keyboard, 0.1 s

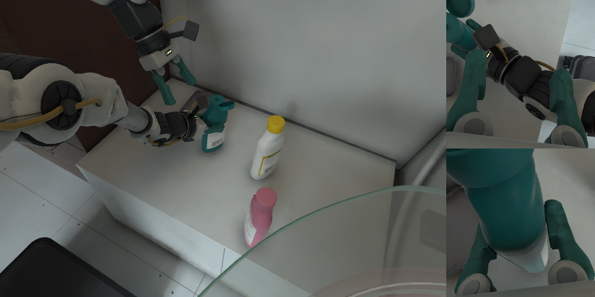R -8 523 506, 68 46 57, 64 0 -76, 43. L -77 350 434, 43 87 -24, -49 0 -87, 62. Camera 639, 3 78 62, 100 -4 0

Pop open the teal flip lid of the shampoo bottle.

R> f2 z27
